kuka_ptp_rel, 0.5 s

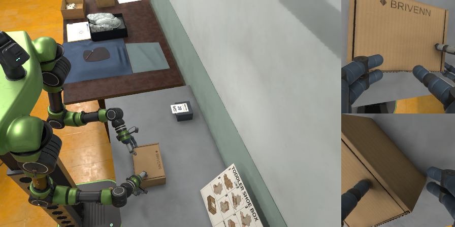R joints 9 -24 113 65 -60 102, 412 -131 81, 32 35 -88, -58 -67 -47, 78, tips 0 -48 146, 12 47 147, -12 47 147. L joints -15 -21 130 49 -73 101, 391 34 175, 36 -26 -90, 1 -96 28, 40, tips 0 29 145, 12 -28 146, -12 -28 146. Torso joints 702. Base. Camera 430 -758 1444, 13 62 -77, 98 -17 3

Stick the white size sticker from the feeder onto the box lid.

R: PTP_REL {A1 0.13, A2 0.01, A3 -0.09, A4 0.08, A5 -0.08, A6 -0.15}
R: GRIP(75.8)
L: PTP_REL {A1 0.87, A2 0.28, A3 0.10, A4 0.36, A5 -0.87, A6 -0.24}
L: GRIP(40.7)
